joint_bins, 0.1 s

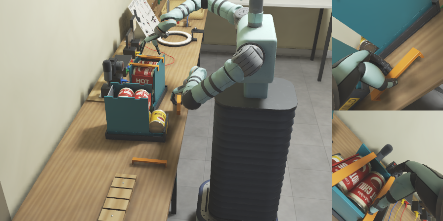R joints 82 67 -78 110 -143 76 -131, 528 -206 271, 0 0 -100, 100 0 0, 81, tips 13 -10 103, 18 89 104, 3 90 105. L joints 51 8 -80 95 49 -117 136, 357 -75 50, 0 0 -100, -100 -7 0, 16, tips 13 -24 104, 18 -52 105, 3 -52 105. Torso joints 330. Base. Camera 130 1790 1177, 13 -84 -53, -99 -15 -1

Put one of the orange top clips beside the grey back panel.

128 128 128 128 128 128 128 255 128 128 128 128 128 128 128 128 128 129 129 132 134 134 119 130 3 128 128 128 128 128 128 128 128 128 128 128 128 128
